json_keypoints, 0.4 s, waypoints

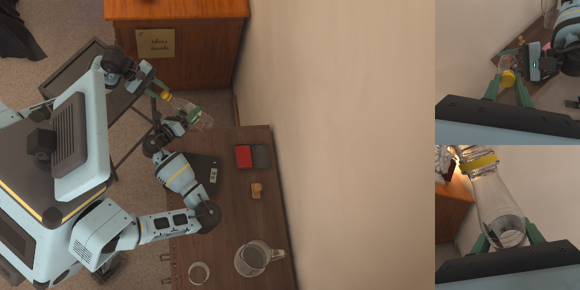R 587 -147 260, 100 -4 -3, 0 -66 75, 62. L 532 -52 340, 31 -72 -62, -88 4 -48, 31. Camera -26 -599 1754, 35 18 -92, 63 -77 9
{"right": {"points": [467.2, -142.6, 263.9, 587.1, -120.3, 229.5, 587.0, -174.1, 291.0]}, "left": {"points": [495.1, 34.9, 414.8, 510.2, -50.8, 328.3, 554.5, -52.6, 352.6]}}

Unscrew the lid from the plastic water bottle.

{"right": {"points": [466.8, -142.3, 264.1, 586.8, -120.6, 230.5, 586.6, -172.9, 290.4]}, "left": {"points": [490.8, 43.3, 422.9, 508.2, -42.5, 337.8, 547.7, -44.2, 359.6]}}
